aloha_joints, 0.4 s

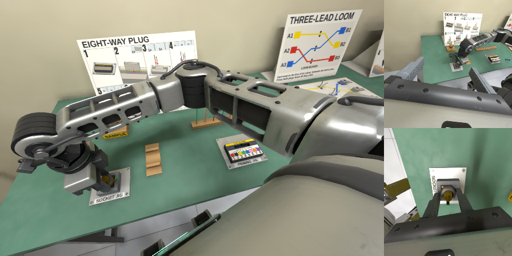R joints 78 -5 -92 87 -102 89 5, 346 113 49, 0 0 -100, 100 -4 0, 40. L joints 140 121 -66 134 -47 94 -4, 207 334 387, 72 -47 -51, -58 -81 -8, 110. Torso joints 377. Base. Head -29 50. Camera 107 -37 445, 56 -31 -77, -48 -88 0
[2.446, 2.119, -1.147, 2.340, -0.816, 1.645, -0.078, 1.00, 1.357, -0.091, -1.598, 1.511, -1.781, 1.554, 0.080, 0.36, 0.377, 0.000, 0.000, 0.000, -0.500, 0.881]

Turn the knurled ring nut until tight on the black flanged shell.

[2.446, 2.119, -1.148, 2.339, -0.816, 1.645, -0.078, 1.00, 1.386, -0.090, -1.624, 1.516, -1.754, 1.523, -0.650, 0.36, 0.377, 0.000, 0.000, 0.000, -0.498, 0.880]
